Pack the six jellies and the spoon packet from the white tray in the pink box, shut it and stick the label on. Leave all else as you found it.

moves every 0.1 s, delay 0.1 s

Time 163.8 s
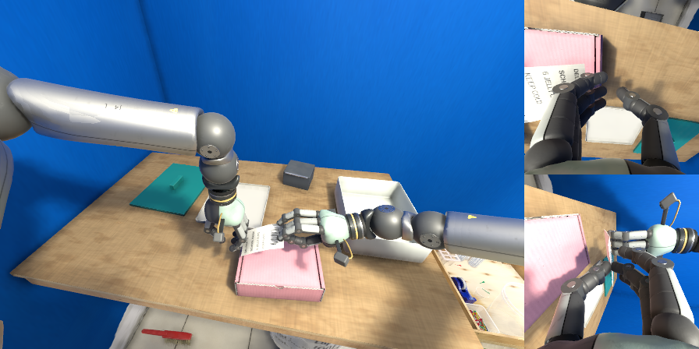C537 R513611332404529506471404502000t500491645i523518646m500505645r477518647e626551273 L477617334498600500400498506013t500516645i523485646m500485646r477485646e411521311

R515519498499500493500 L521510497
R513519498500500492500e502500498 L523510496
R511518498500500493500e502505498 L521509496
R509518498500500495500 L518508497
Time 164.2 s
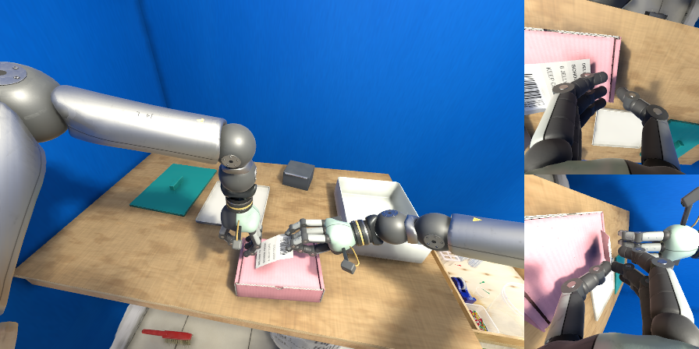C537 R519621331408538506462408502000t500491645i523518646m500505645r477518647e627554271 L486622333498600500400498506013t500516645i523485646m500485646r477485646e419523315

R507515499500500496500 L513506498
R505512499500500496500 L509504498
R502507499 L509506498
L512509498
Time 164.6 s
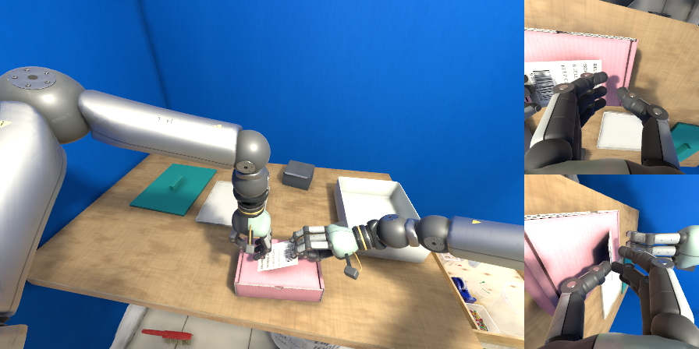C537 R522627331410544506456410503000t500491645i523518646m500505645r477518647e627554271 L491625332498600500400498506013t500516645i523485646m500485646r477485646e425525317

L514513498e518506505
L514516498
L509515499
L503513499
